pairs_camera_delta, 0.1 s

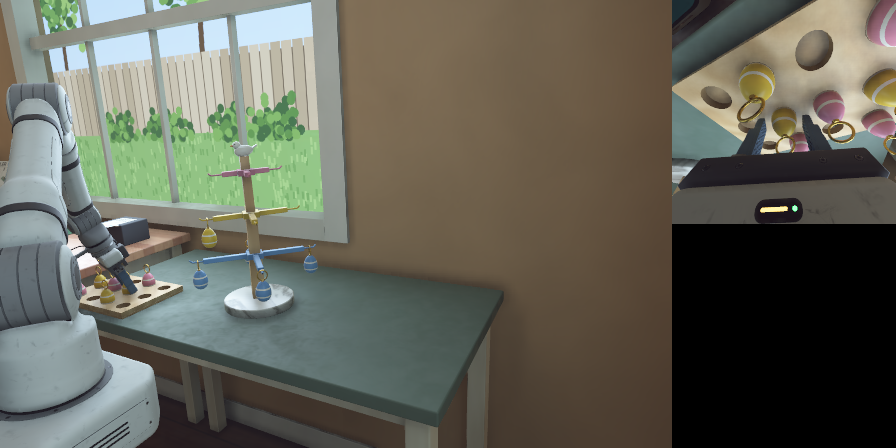R -570 171 1303, 33 83 45, -65 -15 75, 52. Camera 487, -5 -97 -24

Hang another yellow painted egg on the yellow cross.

position x=+0 y=+0 z=+0 grip=-21
